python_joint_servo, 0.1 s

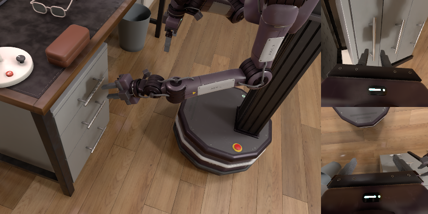R joints 13 -6 -50 102 14 -115 37, 368 71 175, 0 0 -100, 0 100 0, 110. L joints -11 -5 28 93 -26 -21 82, 530 343 60, 86 0 -50, -50 7 -86, 35. Torso joints 531. Camera 228 968 802, 9 -65 -76, -95 -29 13
right.servo_j([0.219, -0.096, -0.868, 1.782, 0.249, -2.009, 0.641])
right.gripper.move(0.110)
left.servo_j([-0.192, -0.088, 0.485, 1.617, -0.460, -0.373, 1.431])
left.gripper.move(0.035)
torso.move(0.531)

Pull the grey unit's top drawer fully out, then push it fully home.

left.servo_j([-0.102, -0.087, 0.482, 1.477, -0.434, -0.301, 1.430])
